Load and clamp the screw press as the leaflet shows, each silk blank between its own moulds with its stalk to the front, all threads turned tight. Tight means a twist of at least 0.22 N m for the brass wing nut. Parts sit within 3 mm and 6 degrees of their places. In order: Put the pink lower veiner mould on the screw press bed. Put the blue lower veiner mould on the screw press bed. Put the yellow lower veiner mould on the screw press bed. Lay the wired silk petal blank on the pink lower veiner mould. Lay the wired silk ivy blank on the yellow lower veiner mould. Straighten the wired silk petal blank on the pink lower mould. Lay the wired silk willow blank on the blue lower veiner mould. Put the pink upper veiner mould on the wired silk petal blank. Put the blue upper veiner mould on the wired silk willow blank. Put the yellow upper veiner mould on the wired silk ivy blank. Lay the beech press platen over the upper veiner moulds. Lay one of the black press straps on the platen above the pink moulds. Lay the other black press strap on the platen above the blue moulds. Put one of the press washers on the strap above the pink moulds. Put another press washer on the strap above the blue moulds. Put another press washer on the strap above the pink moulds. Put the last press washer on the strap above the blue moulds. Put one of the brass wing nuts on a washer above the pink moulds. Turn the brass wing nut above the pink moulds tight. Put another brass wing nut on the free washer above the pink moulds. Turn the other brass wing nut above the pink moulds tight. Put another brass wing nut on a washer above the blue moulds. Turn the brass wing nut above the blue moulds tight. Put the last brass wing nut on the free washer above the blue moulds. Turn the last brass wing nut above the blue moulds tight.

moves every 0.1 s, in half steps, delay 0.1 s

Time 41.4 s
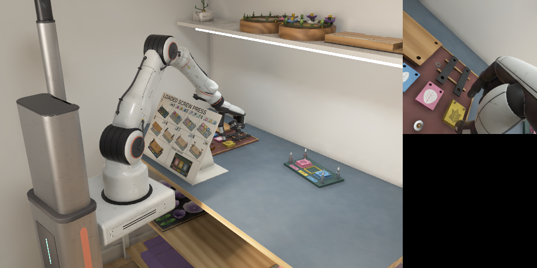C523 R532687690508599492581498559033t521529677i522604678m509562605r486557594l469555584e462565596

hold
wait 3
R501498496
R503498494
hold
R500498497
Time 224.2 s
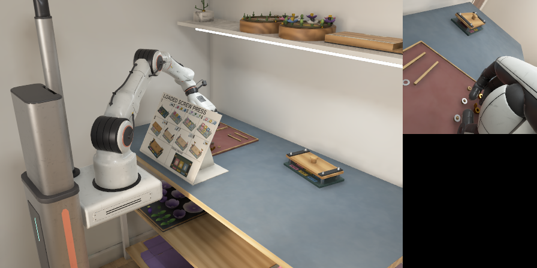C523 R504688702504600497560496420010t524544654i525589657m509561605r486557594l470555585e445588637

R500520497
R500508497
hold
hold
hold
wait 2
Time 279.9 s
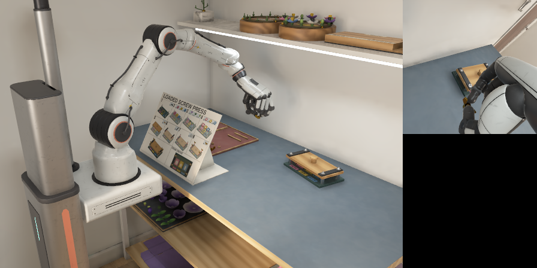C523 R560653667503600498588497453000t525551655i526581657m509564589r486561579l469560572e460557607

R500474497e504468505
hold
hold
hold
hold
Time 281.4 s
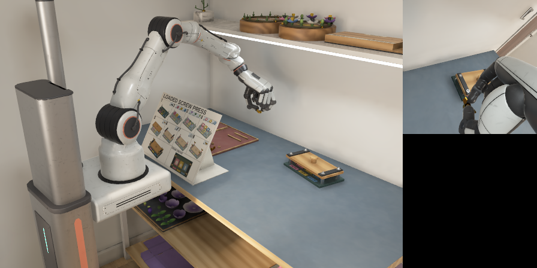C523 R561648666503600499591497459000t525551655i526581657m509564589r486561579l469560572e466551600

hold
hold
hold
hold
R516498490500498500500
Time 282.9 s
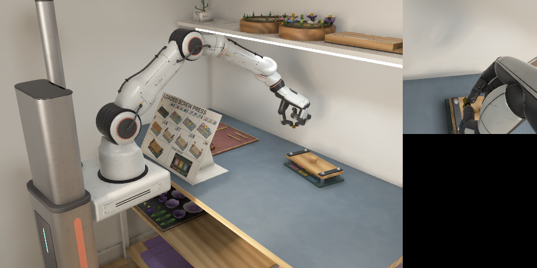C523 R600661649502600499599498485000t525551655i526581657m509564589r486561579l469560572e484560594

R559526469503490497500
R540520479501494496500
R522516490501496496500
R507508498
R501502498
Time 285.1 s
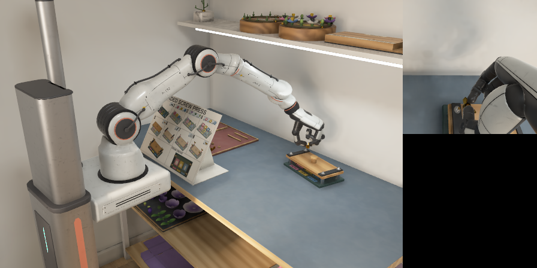C523 R613682643503600500600497493000t525551655i526580657m509564589r486561579l469560572e496575593

hold
hold
R495498506
R492500512
R494502513
R494502510
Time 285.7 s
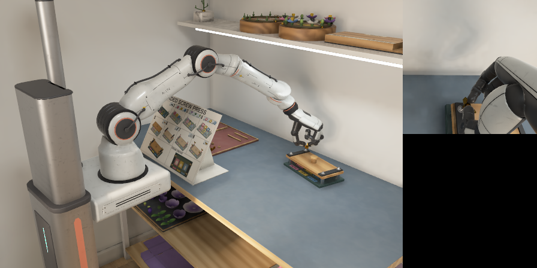C523 R612682646504600500600496493000t525551655i526581657m509564589r486561579l469560572e496576594

R495502506
R497502500
R501504496
R501504496
R500502497
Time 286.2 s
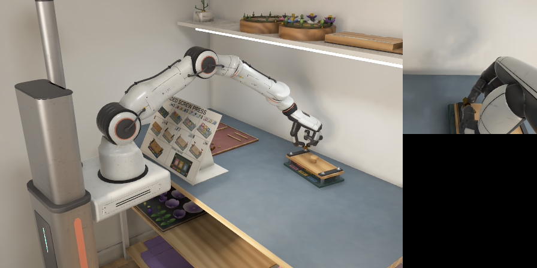C523 R612684646504600500600496493000t525551655i526581657m509564589r486561579l469560572e496576595

R500502497
hold
R498502499
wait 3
Rt500506497i501495498
Rt500502499i500498499
Rt500499500i500501500
Rt500498500i500502500
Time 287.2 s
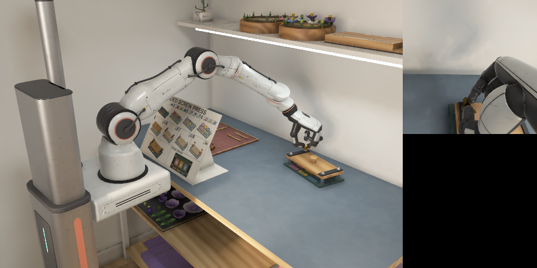C523 R612684646504600500600496493000t525551655i526580657m509564589r486561579l469560572e496577595

Rt500498500i500503500
Rt500495500i499506500m500499504r500499502l500499502
Rt500490500i499510500m500499508r500499505l501496504
Rt499487502i498513500m500499508r500498505l500498506
Rt499491501m499500509r500497509l502496506
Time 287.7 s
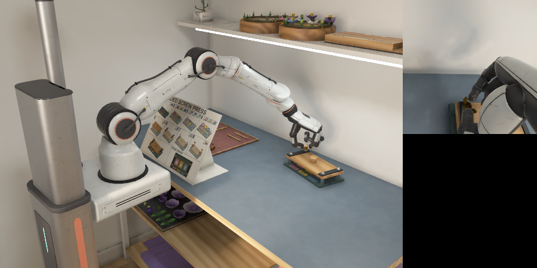C523 R612685646504600500600496493012t525543655i525589657m509563595r486560583l469557575e496577595

Rt499496500m499499507r500499506l501499508
Rm500499506r500501505
Rt500500499m500499504r500500503l500501504
Rr500500503
hold
Rr500499502
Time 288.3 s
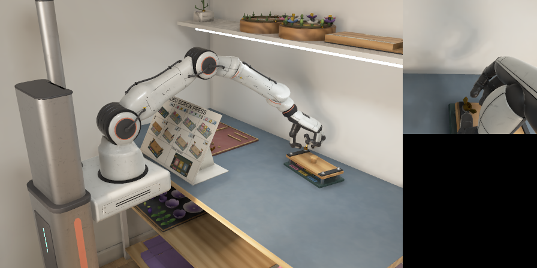C523 R612685646504600500600496493022t524537655i524597657m509562605r486558593l469556584e496577595

R493494499
R487492494
R481492486
R476496476502502501500
R472496478
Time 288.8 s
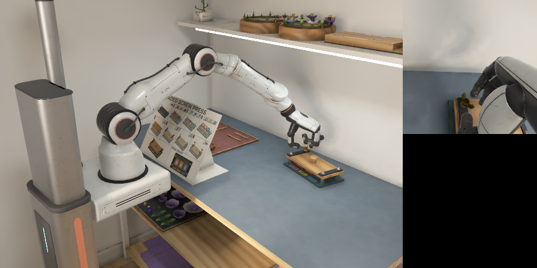C523 R609684644504600500600496493022t524537655i524597657m509562605r486557594l470556584e495574594

R467498487
R465500501
R468498512
R473500522
R482498530i500497499
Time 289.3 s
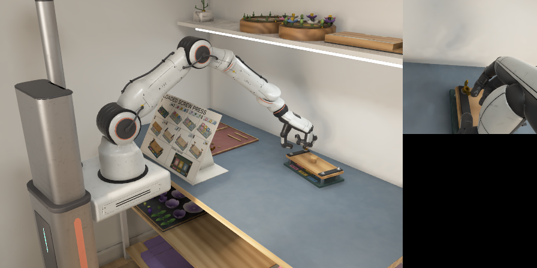C523 R601683644504600501600496492022t524537655i523598657m509562605r486557594l470556584e491567593

R494500534
R505500534
R518500529i500498499
R524502521i500499500
R530502508
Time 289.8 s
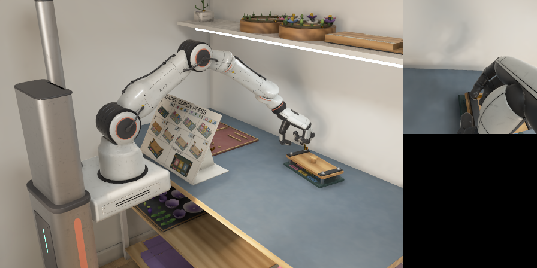C523 R602683652504600500600497491020t524537655i524594655m509562605r486557594l470556584e491571597

R534502495
R530504481i499503502
R522502472
R511500467i499504502
R502500467500500500500i499504502
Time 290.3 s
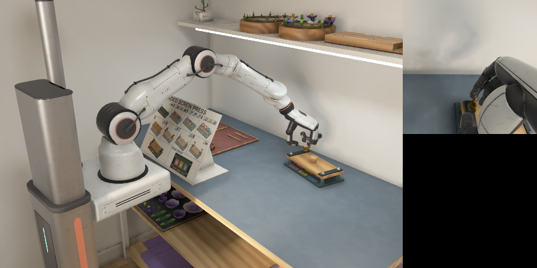C523 R609683649503600500600497492020t524537655i524594656m509562605r486557594l470556584e495576596

R498500477
R499500486
Ri500501500
hold
R498498499i500500499
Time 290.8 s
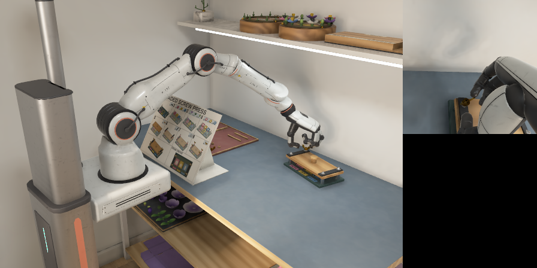C523 R609684645503600500600497492023t524537655i524599657m509562605r486557594l470556584e495574594

Ri500499499
R497498497i500498499
R486498488
R474498478
R465498483i500497500
R463498494
R465498512i500497499
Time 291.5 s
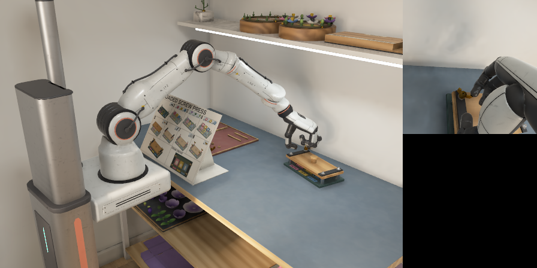C523 R605684642503600500600497492022t524537655i524598657m509562605r486557594l470556584e492569593

R472500523i500497499
R481500534i500496499
R496498539
R511498536i500497499
R522500530
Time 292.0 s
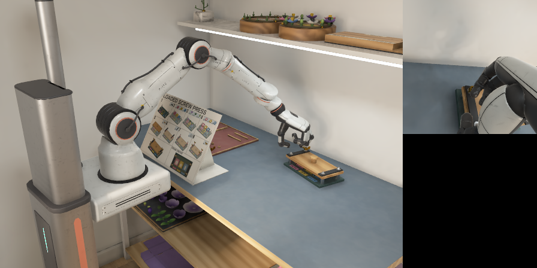C523 R599684648503600500600497491021t524537655i524595656m509562605r486557594l470556584e490568596

R531502516i500501500
R534502503
R533502486i499503502
R528502474i499504502
R515502465i499505502
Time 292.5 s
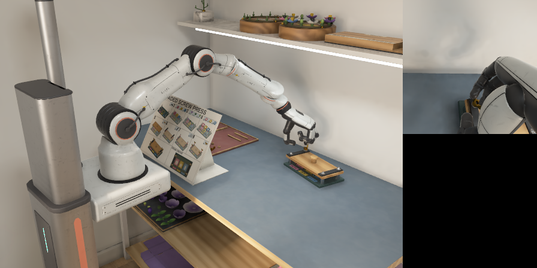C523 R608684651503600500600497492019t524537655i524593655m509562605r486557594l470556584e495576597

R503500460i499505502
R488500463
R477498469i499502501
R468498482
R463498494i500499500
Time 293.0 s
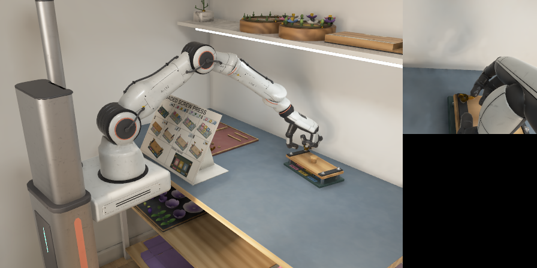C523 R606684642503600500600497492023t524537655i523600658m509562605r486557594l470556584e493569593

R465500509i500498499
R472500523i500496499
R484498534
R496498539i500495499
R509498535i500496499
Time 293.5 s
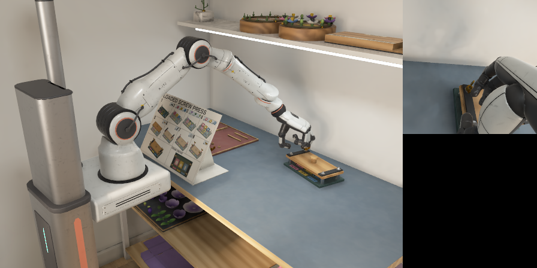C523 R599684646503600500600497492022t524537655i523598657m509562605r486557594l470556584e490568595

R522500530i500497499
R530502518
R534502503
R533502486i499502501
R528502474i499503501
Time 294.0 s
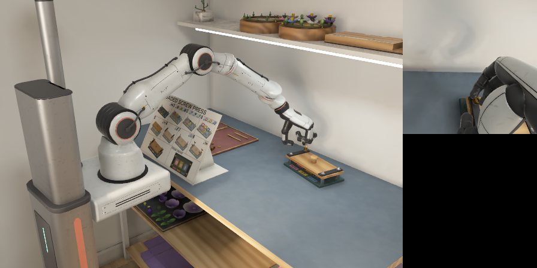C523 R606684652503600500600497492019t524537655i524593655m509562605r486557594l470556584e494576597

R516502464i499504501
R503500460i499504502
R489500461i499504502
R478500467i499503501
R468498482i500501500
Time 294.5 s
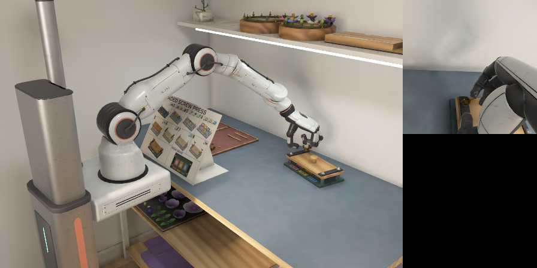C523 R607684643503600500600497492022t524537655i523598657m509562605r486557594l470556584e494571593

R461498495i500499500
R464498511
R472498523i500496499
R484498534
R496498539i501495498
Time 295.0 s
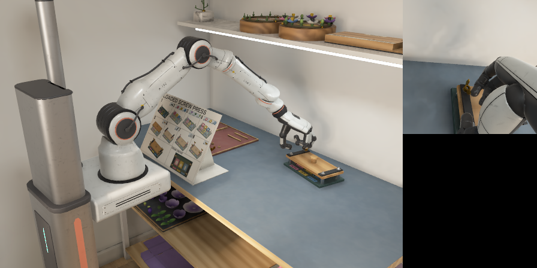C523 R600684644503600500600497492023t524537655i523600658m509562605r486557594l470556584e490567594

R511498533
R522500530
R531502516
R534504503
R533504486i499502502
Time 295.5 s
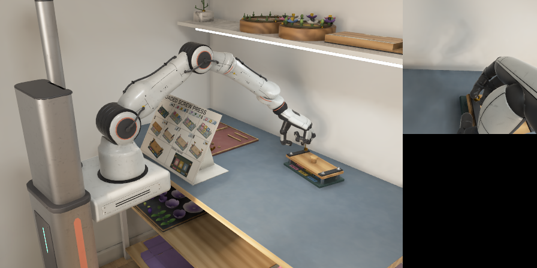C523 R604684652503600500600497492020t524537655i524593655m509562605r486557594l470556584e493575598

R528502474
R515502465i499504503
R503500463i499504502
R500500473i499504502
hold
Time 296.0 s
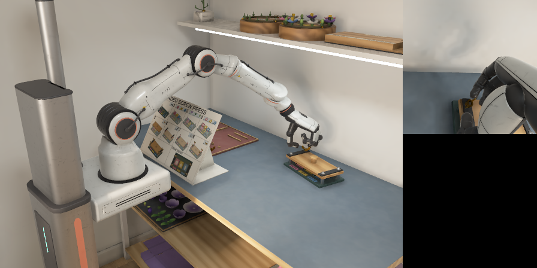C523 R609685646503600500600497492021t524537655i524597657m509562605r486557594l470556584e495574595

R498498496
hold
R497498497i500500499
R491498486i500499499
R482498479
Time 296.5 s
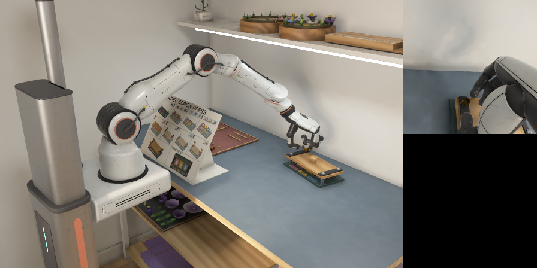C523 R609685645503600500600497492022t524537655i524598657m509562605r486557594l470556584e494573594

R472498481
R467498492i500498499
R468498506
R473498513i500497499
R482500511i500496499
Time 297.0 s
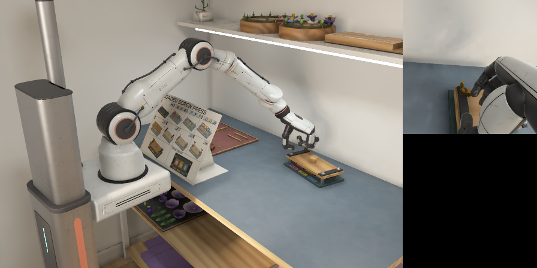C523 R602685642504600500600497492023t524537655i523599657m509562605r486557594l470556584e491568593

R489500506
R495500503i500495499
Ri501495498
Ri501495498
Ri501495498
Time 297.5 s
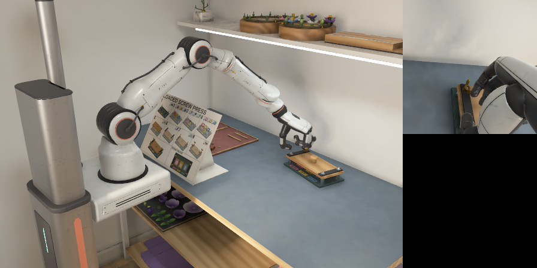C523 R600685643503600500600497492022t524537655i524598656m509562605r486557594l470556584e491567594

hold
R497494503500496500500
R497482503500490500500i500496500
R502474504498480499500
R505478504497468500500i500499500
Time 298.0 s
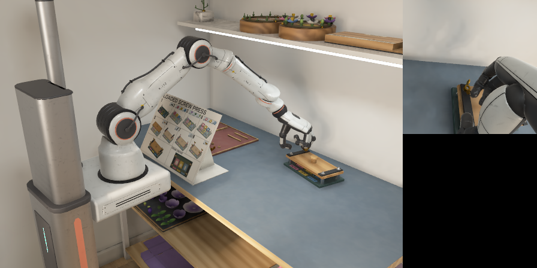C523 R600683644503600500600497497020t524537655i524594656m509562605r486557594l470556584e490565592

R509488502497460500500i500502500
R513490501497458500500
R511490499498462499500
R508494499500468500500
R507496501500472500500
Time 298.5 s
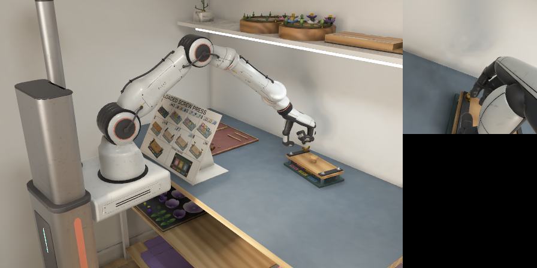C523 R603680645504600497595497532021t524537655i524596656m509562605r486557594l470556584e492565588

R509496502501472498500
R508494499501472498500
R508496499500470500500
R507498501500468500500
R507498501501468498500
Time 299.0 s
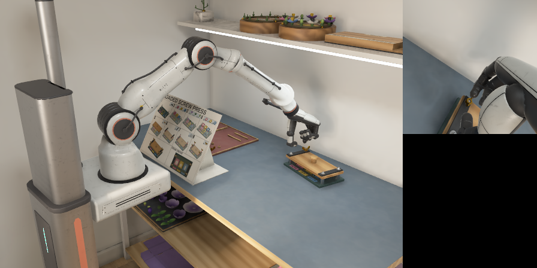C523 R605680645506600497582497557021t524537655i524596656m509562605r486557594l470556584e496568585

R509496502501468498500
R509494502501468498500
R509496502501466498500
R511496502501458496500
R513498501501450496500
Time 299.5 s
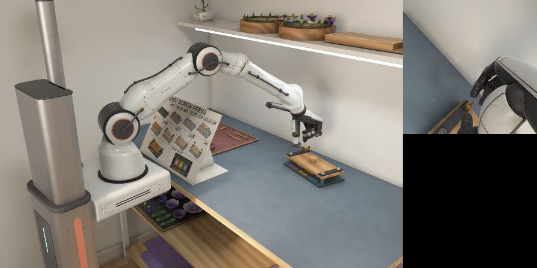C523 R608679646508600497563497578021t524537655i524596656m509562605r486557594l470556584e499571583

R516498500501448498500
R517498502501448498500
R517498502501452498500
R514498502501462498500
R508500499501476498500
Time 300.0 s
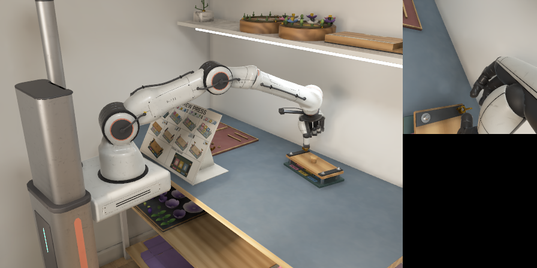C523 R612679647512599501520497598021t524537655i524596656m509562605r486557594l470556584e508589581

R503500500503488500500
R498498499502496501500
hold
hold
R497498500
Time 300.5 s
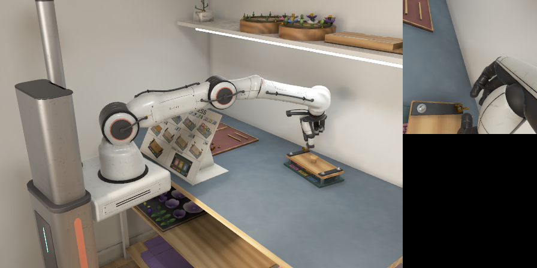C523 R614679647513599503508496600021t524537655i524596656m509562605r486557594l470556584e511599580

hold
R497502500t501505500i500497501
R497514500t501510500i501491501
R496524499t500502500i500499500
R496526499t501507498i501494497m500500498r500500498l501500498
R497520500500504500500t500498500i500496500m500500501r499500500l501500500
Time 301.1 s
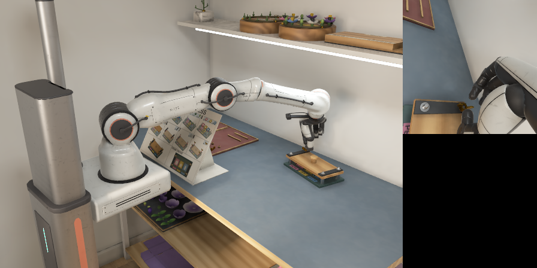C523 R614684647512599503508496600013t524543655i525591656m509562605r486557594l470556584e511601581

R498510499500518503500t500501500i500496500m500500501
R498500499502530504500t500501501i500497501r500500501
R497494497502534504500t500504500i500497500l500500501
R496498499502536507500t500504500
R498498499503536505500t500505498i501495498m500500499r500500499l500500499
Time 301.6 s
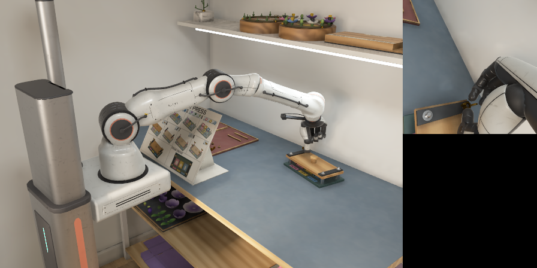C523 R613686647507600501534496594006t525547654i525586657m509561606r486557594l470556585e509591581

R498496499502536504500t500499500i500499500m500501500r499500500l501500500
R497496497502536504500t500501499i500498499
R497496497502536504500t501506498i501493497m500500497r500501497l500500498
R497498497503536503500t500501501i500501501m500500501r501500500l500500501
R497496497502536501500m500500501r500500501l500500501
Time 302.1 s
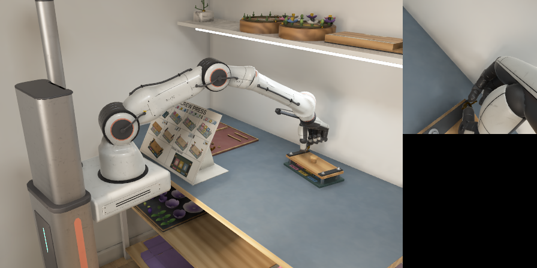C523 R613686646502600503564496577003t524549654i526583656m509562603r486557592l470556583e505582582

R496498499500536500500
R496500499500536500500
R496500499498534499500i499501500
R497500497497532500500
R497500497497530500500t503501500
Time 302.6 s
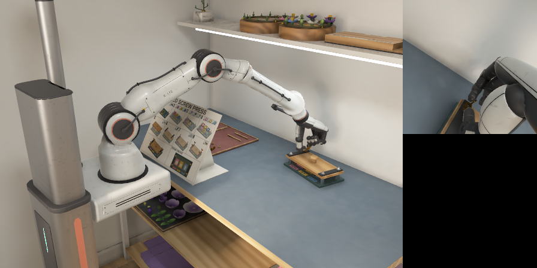C523 R612686646502600503586497551005t523548655i525586657m509562605r486557594l470556585e501576586

R497500497498530499500
R497498497498532499500t504501500
R496498499497532500500
R497498497498532499500i500499500
R498498499501536498500t504501500
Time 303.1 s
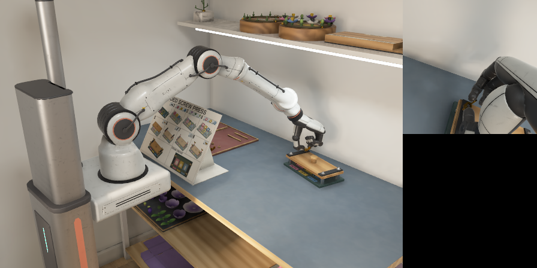C523 R612686646503600502596497527005t523548655i525586657m509562605r486557594l470556585e498575589

R498498499503536500500
R497498497503538500500
R497498497504538501500
R496498499506538500500t505502499i499498500
R496498499504538498500
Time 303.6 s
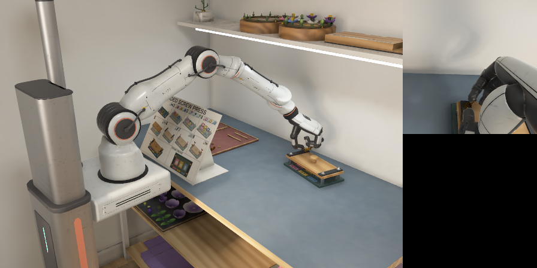C523 R612686646504600506599497490006t523547656i525586657m509562605r486557594l470556585e496576594

R496500499505538497500t506503498
R496500499507538498500
R494500500507538498500i500498499
R494500500506538500500t507504498
R494500500504538498500t508505498
